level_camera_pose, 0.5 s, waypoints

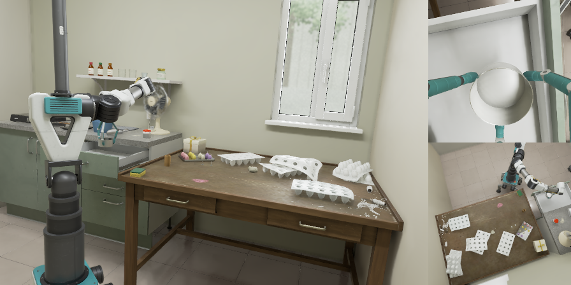R -679 391 2004, 0 100 0, -86 0 -51, 83, tips 0 -46 199, 42 25 199, -42 25 199. Base. Camera 509, 1 17 99, 100 -7 0
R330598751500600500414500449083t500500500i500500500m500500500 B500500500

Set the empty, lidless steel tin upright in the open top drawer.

R335621756501600500413501450069t500511499i484492498m514491498
